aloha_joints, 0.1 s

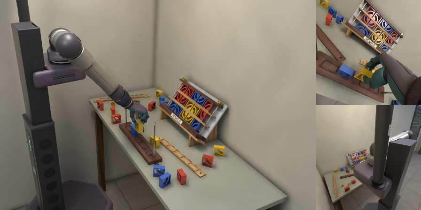R joints 103 79 40 116 -4 -14 -83, 330 -289 128, 6 -1 -100, 99 -15 6, 17, tips 14 30 124, 23 62 125, 6 63 125, -10 43 55, -22 42 51. Torso joints 889. Base. Camera -419 -1515 960, 51 73 -45, 83 -56 4
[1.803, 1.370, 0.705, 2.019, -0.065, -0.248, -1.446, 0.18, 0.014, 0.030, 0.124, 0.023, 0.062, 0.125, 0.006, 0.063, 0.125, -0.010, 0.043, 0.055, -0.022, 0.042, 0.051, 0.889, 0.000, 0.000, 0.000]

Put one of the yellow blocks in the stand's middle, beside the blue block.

[1.825, 1.478, 0.692, 1.971, -0.144, -0.282, -1.443, 0.03, 0.015, 0.039, 0.122, 0.023, 0.056, 0.123, 0.006, 0.058, 0.123, -0.010, 0.043, 0.056, -0.021, 0.042, 0.051, 0.888, 0.000, 0.000, 0.000]
